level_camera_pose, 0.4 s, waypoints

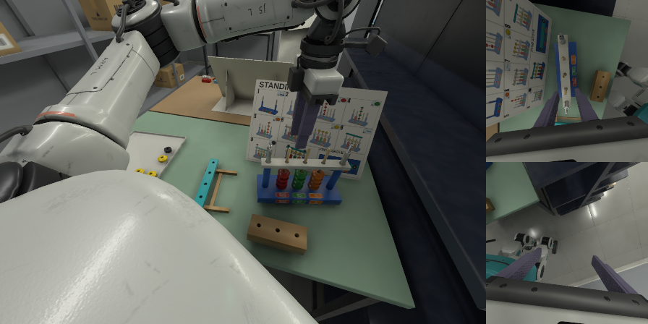R 366 206 -200, 0 100 0, 70 0 -72, 128. L 136 259 358, 2 100 4, 5 4 -100, 41. Base. Head 46 44. Camera 492, 0 69 72, 100 0 0
R592551200500600500570500428128 L534565339502600504505504400041 B500500500 E500500

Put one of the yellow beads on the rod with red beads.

R591551200500600500570500428128 L498572340507599516539512409041
